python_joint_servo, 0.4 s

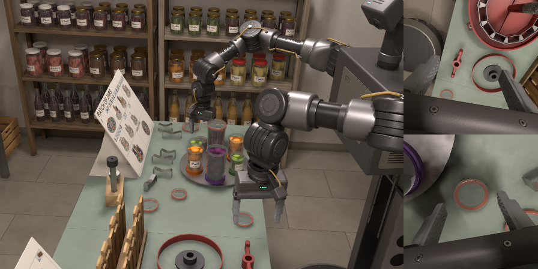R joints 95 48 -125 82 -60 8 -118, 540 -456 48, 0 0 -100, 89 -46 0, 74. L joints 131 45 -128 103 -78 25 50, 503 389 299, 0 0 -100, 100 -1 0, 87. Torso joints 734. Base. Camera 741 1193 993, -11 -86 -50, -99 10 4
right.servo_j([1.664, 0.829, -2.189, 1.423, -1.039, 0.137, -2.052])
right.gripper.move(0.074)
left.servo_j([2.284, 0.793, -2.231, 1.795, -1.356, 0.444, 0.874])
left.gripper.move(0.087)
torso.move(0.734)
base.move(0.000, 0.000, 0.000)

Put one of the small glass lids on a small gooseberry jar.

right.servo_j([1.573, 0.827, -2.146, 1.371, -1.004, 0.110, -2.088])
left.servo_j([2.281, 0.795, -2.231, 1.795, -1.353, 0.441, 0.874])
torso.move(0.735)
